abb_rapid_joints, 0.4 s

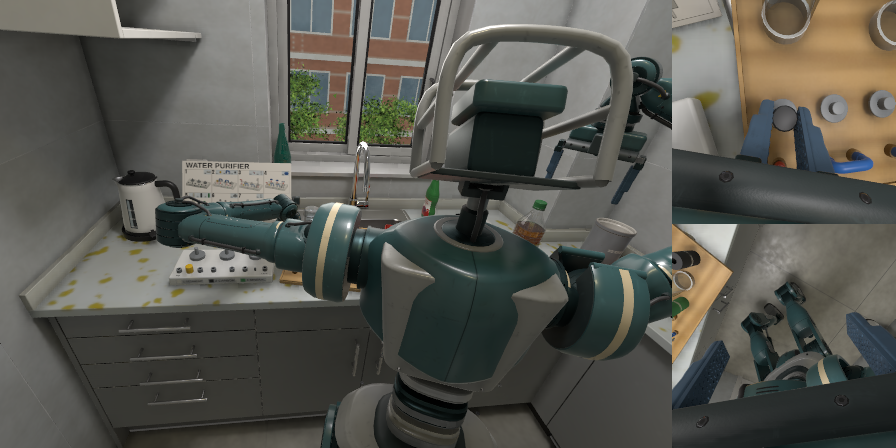R joints 162 53 -113 107 -39 113 -96, 281 -249 459, 0 0 -100, -47 -88 -1, 110. L joints 94 94 -109 121 69 -50 25, 418 405 90, 49 -7 -87, -15 -99 -1, 20. Torso joints 392. Base. Camera -428 116 686, 85 17 -50, 24 -97 7
T_ROB_R: MoveAbsJ [162.3,53.2,-112.9,107.0,-38.8,112.8,-95.9], vmax, fine, tool0;
T_ROB_R: g_MoveTo 110.0;
T_ROB_L: MoveAbsJ [93.7,93.6,-108.7,120.8,69.3,-50.2,25.4], vmax, fine, tool0;
T_ROB_L: g_MoveTo 20.5;
Set_torso [391.7];
Set_base [0.0,0.0,0.0];

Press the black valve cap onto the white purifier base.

T_ROB_R: MoveAbsJ [162.3,53.2,-112.9,107.0,-38.9,112.7,-95.9], vmax, fine, tool0;
T_ROB_L: MoveAbsJ [98.9,110.8,-109.4,116.0,93.5,-53.5,-22.8], vmax, fine, tool0;
T_ROB_L: g_MoveTo 0.4;
Set_base [-0.1,0.1,0.0];
